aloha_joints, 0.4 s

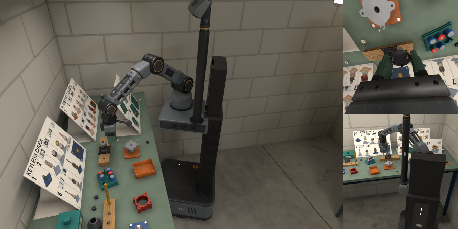R joints -55 45 76 0 58 35, 374 456 157, 0 0 -100, -35 94 0, 46. Torso joints 583. Base. Camera -89 1348 915, 13 -83 -54, -99 -16 1
[-0.967, 0.794, 1.329, 0.004, 1.019, 0.605, 0.49, 0.583, 0.000, 0.000, 0.000]

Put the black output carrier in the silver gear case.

[-1.010, 0.546, 1.779, 0.004, 0.820, 0.656, 0.39, 0.583, 0.000, 0.000, 0.000]
